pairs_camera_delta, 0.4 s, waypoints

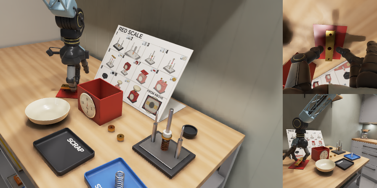R -289 -48 993, -8 85 51, -2 -52 85, 38, tips 0 -32 176, 30 116 164, 0 30 178, -30 116 164. Camera 514, 9 -87 -49

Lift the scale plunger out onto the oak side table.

position x=+37 y=-45 z=-59 rotation rx=-0.2 ry=+3.5 rz=+1.8 grip=-11 thumb thumb_x=+0 thumb_y=+7 thumb_z=+0 index index_x=+0 index_y=+8 index_z=-7 middle middle_x=+0 middle_y=-6 middle_z=+0 ring ring_x=+0 ring_y=+9 ring_z=-8
